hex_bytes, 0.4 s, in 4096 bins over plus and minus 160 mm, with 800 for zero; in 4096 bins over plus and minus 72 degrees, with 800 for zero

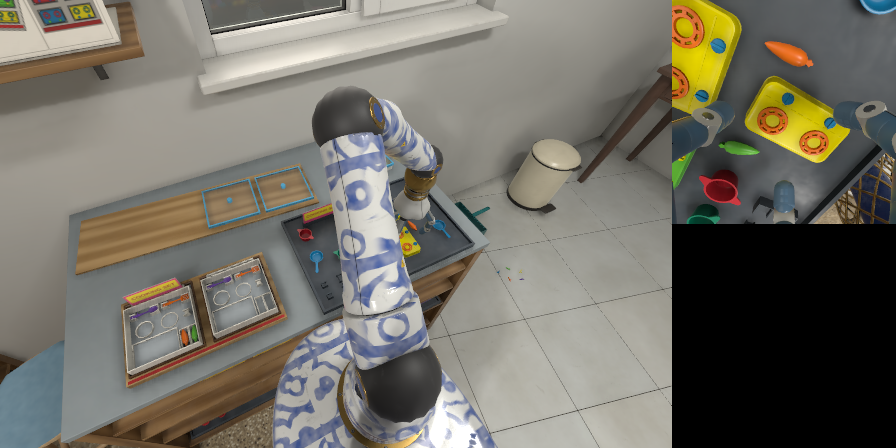R 193 720 536, -1 100 1, 42 1 -91, 82, tips 0 -49 147, 42 24 146, -42 24 146. Base. Camera 780, 0 79 61, 100 0 0

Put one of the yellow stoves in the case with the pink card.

81A80095E8048018236C0800800800800800800800800800800800800
